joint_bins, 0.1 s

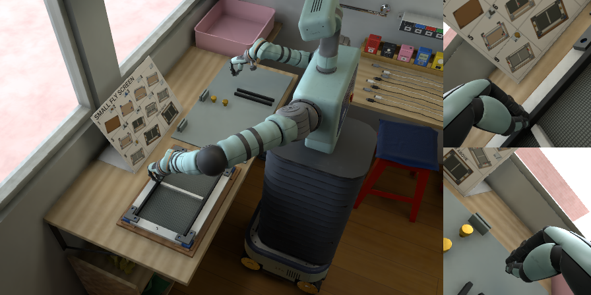R joints 17 40 -15 125 52 -100 68, 458 -249 128, 10 0 -99, 99 0 10, 0, tips 13 37 104, 18 44 106, 4 41 105. L joints 75 79 -107 96 47 -24 78, 509 387 57, 0 -1 -100, -100 7 0, 0, tips 12 -34 104, 17 -42 105, 3 -41 105. Torso joints 287. Base. Camera -138 1202 1384, 28 -60 -75, -91 -42 0

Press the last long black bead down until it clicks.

128 128 128 128 128 128 128 0 128 128 128 128 128 128 128 128 128 126 127 129 127 126 129 129 0 128 128 128 128 128 128 128 128 128 128 128 128 128
